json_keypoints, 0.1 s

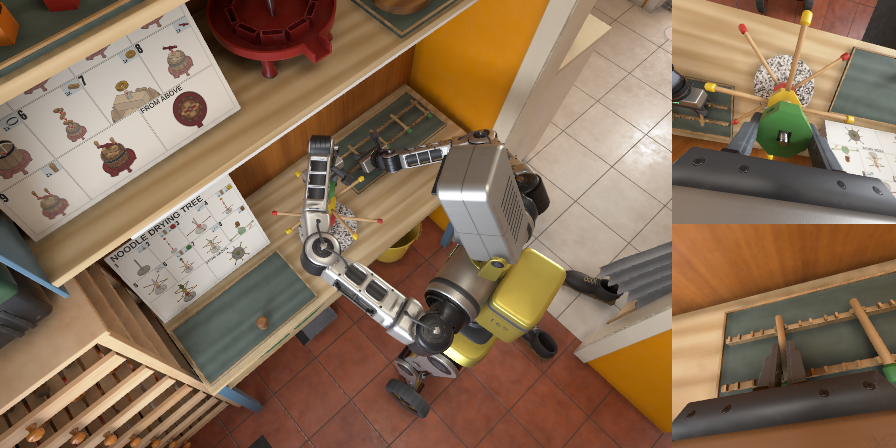R 614 -281 28, 75 -13 -65, -18 -98 0, 9. L 525 12 273, 0 0 -100, 20 98 0, 60. Base. Camera 41 527 1471, 29 -33 -90, -78 -62 -2
{"right": {"points": [523.8, -265.3, 105.5, 616.4, -267.3, 27.9, 611.3, -295.4, 27.8]}, "left": {"points": [524.9, 12.1, 392.6, 533.3, 50.9, 272.6, 517.3, -27.1, 272.6]}, "base": [0.0, 0.0, 0.000]}

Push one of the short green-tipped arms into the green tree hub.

{"right": {"points": [523.1, -264.6, 118.5, 615.0, -270.7, 40.9, 611.4, -290.4, 40.8]}, "left": {"points": [525.1, 11.9, 392.6, 532.3, 46.0, 272.6, 518.3, -22.2, 272.6]}}
